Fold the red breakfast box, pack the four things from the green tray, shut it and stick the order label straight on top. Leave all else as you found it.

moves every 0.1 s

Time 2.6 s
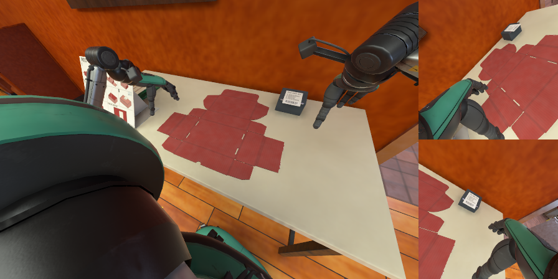C549 R574567328499600500565500576096t515488623i521606624m504606625r487607622l472604602e599540236 L450575364500600500435500424096t515512623i521394624m504394625r487393622l472396602e407580288 E541544

Lt502499500i500497499m500501500r500501500l500501500
Lt499490501i501493497m500514501r500509502l500509505
Lt498480502i502494497m500515501r499515503l497512506
Lt497467503i503494498m499512502r496515502l496513505
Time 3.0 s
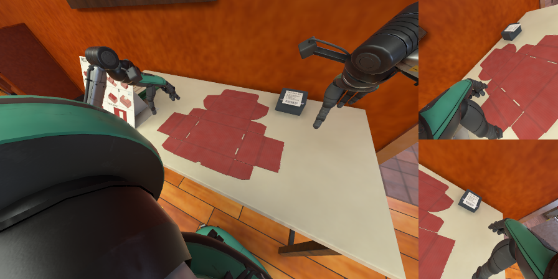C549 R574566328499600500565500576096t515488623i521606624m504606625r487607622l472604602e599540236 L450575364500600500435500424085t514499625i522391623m504407626r487404624l470405607e407580288 E541544

Lt499468500i502494497m499514499r496515501l497513505
Lt502465494m500514498r498515500l498513504
Lt505466491i501494497m501514498r500514500l499513503
Lt506468487i501492496m501514497r502514499l500513502
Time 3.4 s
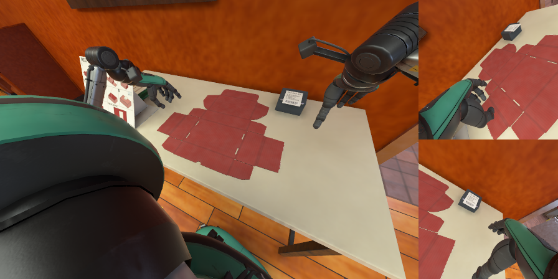C549 R574567328499600500565500576096t515488623i521606624m504606625r487607622l472604602e599540236 L450575364500600500435500424039t516456620i524383619m504422625r484422624l468422612e407580288 E541544

Lt506472483i501493496m501513497r502514498l502513501
Lt506474480i500495497m501513496r502514497l503512500
Lt506478478i500495496m500512495r502513496l504512499
Lt505483482m500512494r502513495l505512499
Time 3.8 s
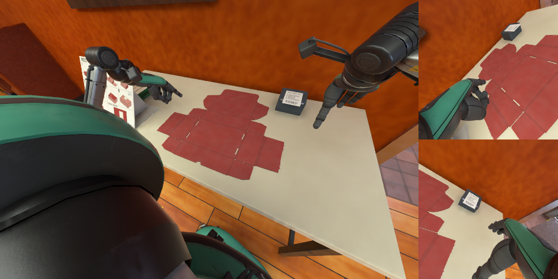C549 R574567328499600500565500576096t515488623i521606624m504606625r487607622l472604602e599540236 L450575364500600500435500424002t524425597i524377616m505439620r487439620l471438612e407580288 E541544

Lt503488487i501495496m500512493r502512495l505511498
Rt503501500i500503499m500499500r500499500l500499500 Li501495496m500511493r502512494l505511497
Rt499510501i501507497m500486501r500491501l500491505 Lm500510492r501512493l504511497
Rt498520502i502506497m500485501r499485503l497488506 Lt503500499i500495496m500510492r501511493l504511496
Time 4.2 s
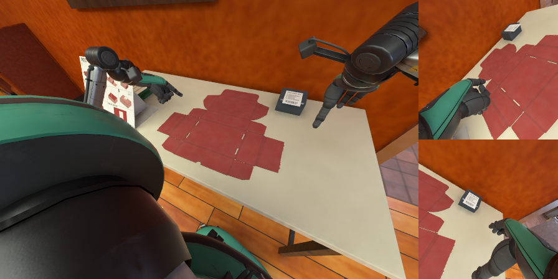C549 R574567328499600500565500576096t516494624i522609623m504599626r487602622l472600605e599540236 L450575364500600500435500424000t526416587i525376615m504452610r489454613l478451610e407580288 E541544

Rt496533503i503506498m499488502r496485502l496487505 Li500495496m501509491r501510492l503510496
Rt499532500i502506497m499486499r496485501l497487505 Lt505502501i500495496m501508491r502510492l505503498
Rt502535494m500486498r498485500l498487504 Lt505502501i501495496m500508491r501509491l506503498
Rt505534491i501506497m501486498r501486499l499487503 Lt506502501i501495496m500507490r501509491l506502498
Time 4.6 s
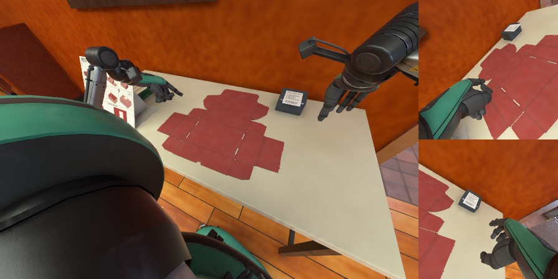C549 R574567328499600500565500576050t514533623i524615620m503581625r484582624l468582611e599540236 L450575364500600500435500424000t532418588i525374614m505463599r490466602l475456608e407580288 E541544

Rt506532487i501508496m501486497r502486499l500487502 Li501495496m500506490r501508490l506503498
Rt506528483i501507495m501487496r502486498l502487501 Lt503500498i500495496m500506490r501507490l506502498
Rt506526480i500505497m501487496r502487497l503488500 Lt497499499i500495496m500505490r501507490l504502498
Rt506522478i500505496m500488495r502487496l504488499 Lt494498500i500495496m500504490r501505490
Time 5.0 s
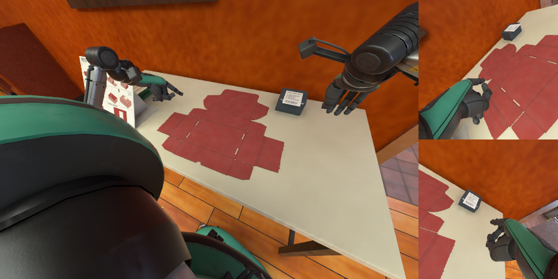C549 R574567328499600500565500576010t522569603i525621617m505565621r486565621l470566613e599540236 L450575364500600500435500424000t535418587i525372612m505470586r491475590l478460605e407580288 E541544

Rt505517482m500488494r502487495l505488499 Li501495496m500502492r501503492l503502498
Rt503512487i501505496m500488493r501488495l505489498 Lt495499500i501495496m500500494r500501494l503502498
Ri501505496m500489493r501488494l505489497 Lt497500500i501495496m500499495r500500495l503502498
R500496500m500490492r501489493l504489497e501489498 L500496500t497500500i500495496m500499496r500499496l503502498
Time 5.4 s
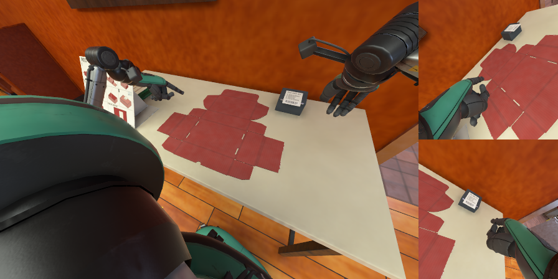C549 R574567328499600500565500576000t527584588i525624615m504551613r488550615l476552610e599540236 L450575364500600500435500424000t528416588i526367608m505470578r492477582l478463604e407580288 E541544

R500488499t503500499i500505496m500490492r502489493l504489496e502471495 L500488499t498500500i500495496m500498496r500499496l503502498e503493501
R500478499t504499500i500505497m501491492r502490492l504490496e501456493 L499479499i500495496m500498497r500499496l503502498e505487502
R500473498t505498501i500505496m501492491r501490492l505496498e498452493 L499475499t499500500i500496496m500498497r500499496l503501498e505482502
R500473499t505498501i501505496m500492491r501491491l506497498e497455493 L500474499i501496495m500498496r500499496l503500498e503478502
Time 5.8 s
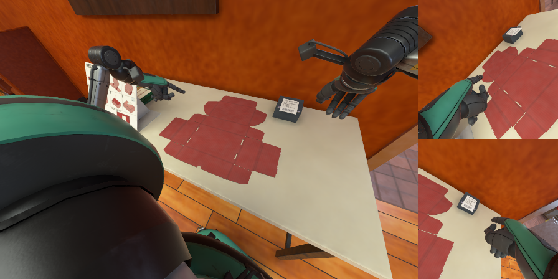C548 R576565330499600500565500576000t531582588i525628612m505540602r490537605l475544608e601533237 L453574366500600500435500424000t527416588i526363604m505468574r492475577l481466601e411583292 E541544

R501478500t505498501i501505496m500493491r501492491l506498498e496460494 L501477500i501496495m500498496r500499496l503500498e502479500
R501486500t505499500i501507494m500494490r501492491l506500499e496467495 L500485501m500498497r500499496l503500498e502482497
R501495501t503501498i500506494m500494490r501493490l506499499e498479497 L500494501i500496495m500497497r500498496l503500498e503492497
Rt497501499i500505495m500495490r501494490l504498498e499490499 Li500496495m500497497r500498497l502500498
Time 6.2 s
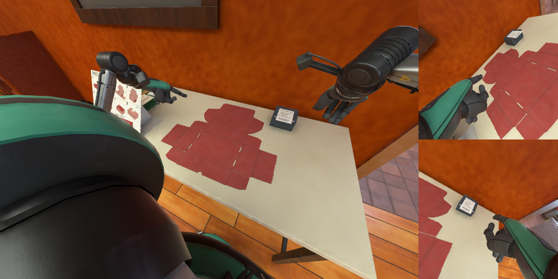C547 R578569333499600500566500576000t536582587i526635606m505531590r491527593l478542607e601527237 L455577369500600500435500424000t526416588i526361603m505465569r492474572l483467598e414584294 E541544

Rt494501500i501507493m500496490r501494490l503498498 Lm500497497r500498497l502500498
Ri501508492m500498492r501496492 Li501496495m500497497r499498497l502500498
Rt496501500m500499493r500498493l503499498 Li501496495m500497497r499498497l502501497
R500498499t497501500m500501495r500500495l503498498 Lm500497497r499498497
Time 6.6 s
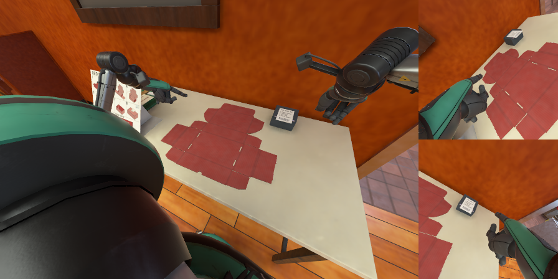C547 R578569333499600500565500576000t530583588i527643598m505529579r492523583l478539605e601526237 L455577368500600500435500424000t526416588i527360601m505461565r491471568l484469595e414584293 E541544

Rt497501500m500501496r500501496l503497497 Li500496495r500498497l502501497 B497503503
Rm500502496r500501496l503497497 Li500496495r500498497l502501497 B491508509
Rm500502497r500501496 Li500496495r500498497 B484514515
Rt499500500m500502497r500501496l504498497 Li500496495r500497497l502500497 B478520521
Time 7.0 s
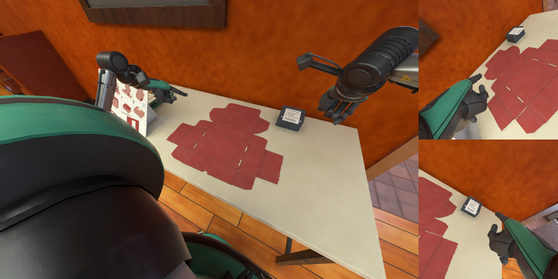C547 R578569332499600500565501576000t527584588i527643597m505531574r492524578l480535601e602526236 L454577368499600500435500424000t526416588i526359600m505460564r491468564l485470592e414584294 E541544

Rm500502497r500501496l504499497 Li501496495l502500497 B473525526
Rm500502497r500501496 Li501496495r500497498 B469529530
Rm500502497r500502496l503499498 Li501496495r499497498l501500497 B466531532
Rm500502497r500502497l503499497 Li500497496r499497498l501500497 B465531533
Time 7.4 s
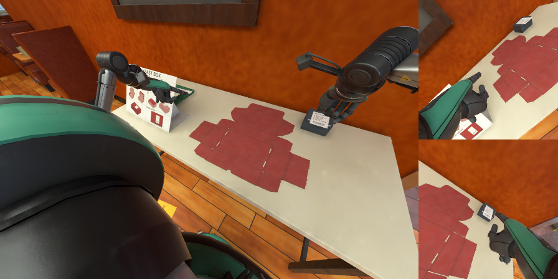C547 R578569332499600500565500576000t527584588i527643597m505534571r492526572l483533598e604526235 L454577368500600500435500424000t526416588i527355595m505460564r490465560l486470588e417584294 E541544

Rm500503497r500502497 Lr499497498l501501497 B466530533
Rm500503497r499502497l502500498 Li499500500l502501496 B468529531
Rm500503497r499502497l502500498 Li500501501r500499499 B472526527
Rm500503497r499502497l502500498 Ll501500496 B477521522
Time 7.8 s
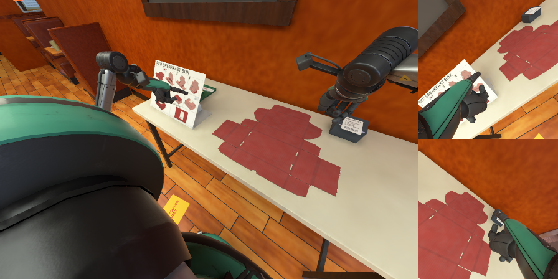C547 R578568333500600500565500576000t527584588i527643597m505537567r491529568l484531595e604526236 L455577368500600500435500424000t526416588i527355595m505460564r490462558l487471585e417584294 E541544

Rm500503497r500502497l502500497 Li500502502 B483515517
Rr500502497l502500497 Li500502502l501500496 B490509510
Rr500502497l502500497 Ll501501496
Rr500503497l502499497 Ll501501496
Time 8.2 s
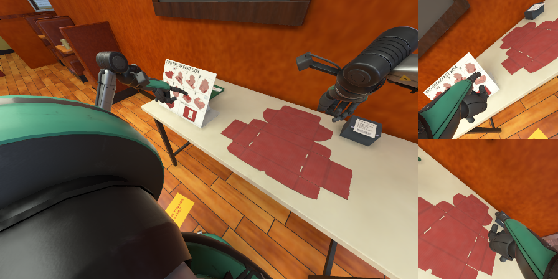C547 R578568333500600500565500576000t527584588i527643597m505540564r491531564l485531591e602526237 L455577368500600500435500424000t526416588i527357597m505460564r490462558l486471582e414584294 E541544

Rr500503497l502499496 Ll501501496
Ll501500496
Rr499503498l502499497 Ll501500496
Rr499503498l502499497 Ll501500496
